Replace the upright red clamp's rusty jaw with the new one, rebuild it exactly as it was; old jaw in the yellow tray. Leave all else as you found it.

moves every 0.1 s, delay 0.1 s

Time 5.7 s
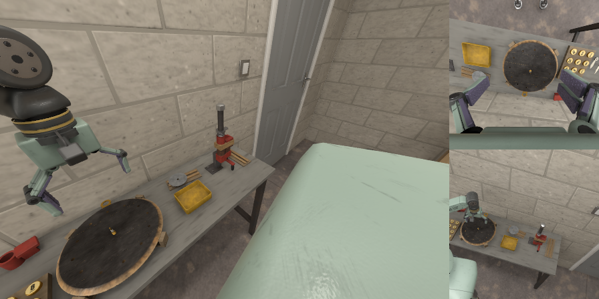C535 R427564306500600500438500421120e406535225

hold
R500497500
R500490500e500491500
R500482500e500482500
R500478500e500477500
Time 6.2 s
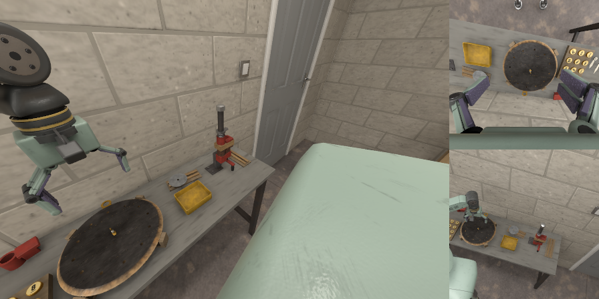C535 R427563306500600500438500421120e407535225

R500480500e500479499
R500487500e499485499
R500494500
hold
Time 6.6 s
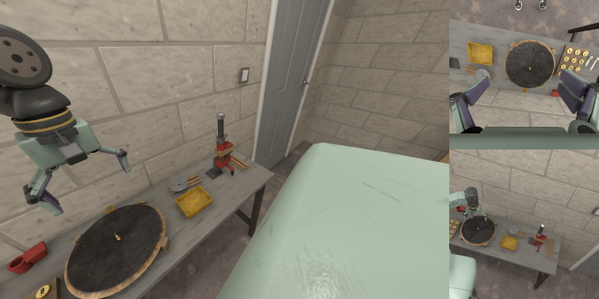C535 R427564306500600500438500421120e406535225

hold
hold
hold
B499499498
B495493488
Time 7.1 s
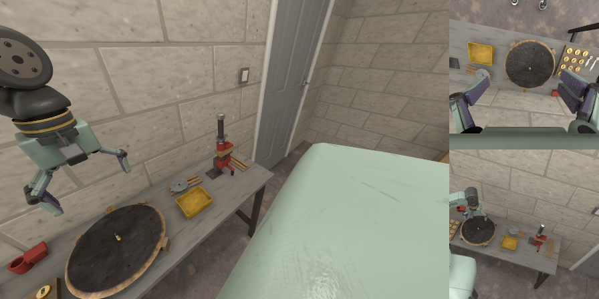C535 R427564307500600500438500421120e406535225

B488485473
B481476458
B475469446
B471465439
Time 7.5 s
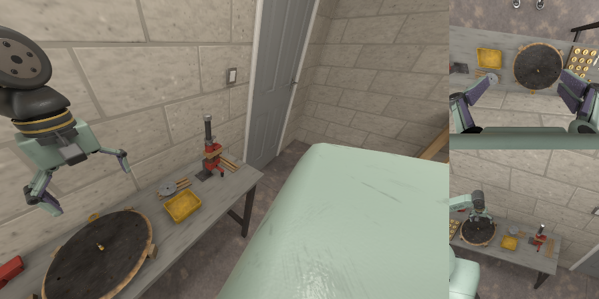C535 R427564307500600500438501421120e409535228

B470463435
B471465437
B474468443
B480475456
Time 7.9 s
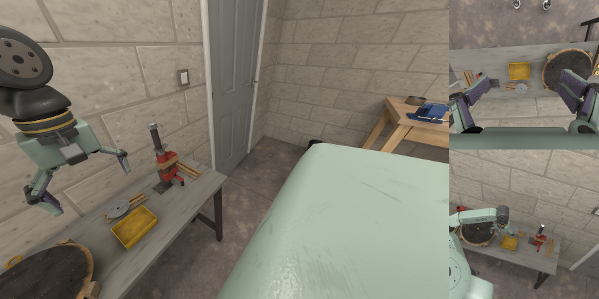C535 R427564306500600500438500421120e408535227

B486483469
B493492485
hold
hold
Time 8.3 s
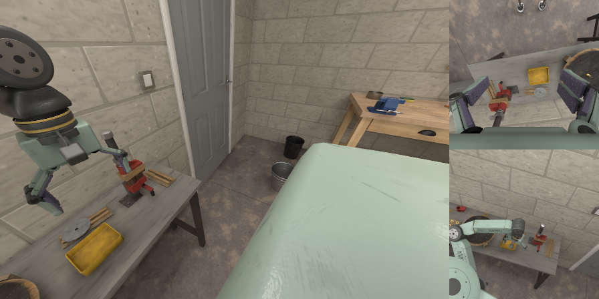C535 R427564306500600500438500421120e406535225

hold
hold
hold
hold
